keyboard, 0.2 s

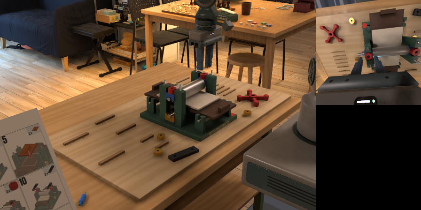R 145 438 1244, 0 100 0, -69 0 -73, 34. Base. Camera 615, -1 42 91, 100 2 0

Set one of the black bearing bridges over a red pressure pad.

> a20 r15 w18 e11
